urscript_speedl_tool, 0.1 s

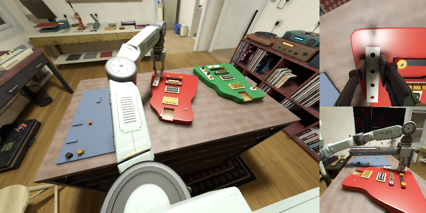R -8 384 652, 0 100 0, 98 0 -18, 30. Base. Head -14 48. Camera 465, 0 74 67, 100 0 0

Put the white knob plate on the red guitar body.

speedl(in_tool([-0.002, 0.001, 0.058, 0.00, 0.00, 0.00]), a=5)
rq_move(255)
set_base([0.000, 0.000, 0.00])
set_head([0.00, 0.00])
